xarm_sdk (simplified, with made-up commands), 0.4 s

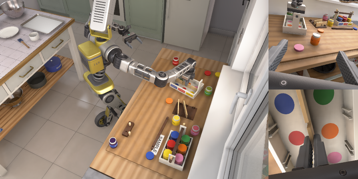R 470 -463 51, 0 0 -100, 97 26 0, 5. L 335 8 203, 3 -98 -17, -100 -4 0, 90. Base. Camera -510 -1259 1328, 36 57 -74, 82 -57 -4
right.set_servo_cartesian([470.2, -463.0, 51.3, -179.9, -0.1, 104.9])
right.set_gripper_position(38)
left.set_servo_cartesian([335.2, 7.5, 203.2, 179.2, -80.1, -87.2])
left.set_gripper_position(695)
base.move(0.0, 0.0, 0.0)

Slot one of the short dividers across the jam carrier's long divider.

right.set_servo_cartesian([470.2, -463.1, 55.7, -179.9, -0.1, 104.8])
right.set_gripper_position(154)
left.set_servo_cartesian([335.4, 7.6, 203.2, 179.2, -80.1, -87.2])
base.move(-0.2, 0.0, 0.0)
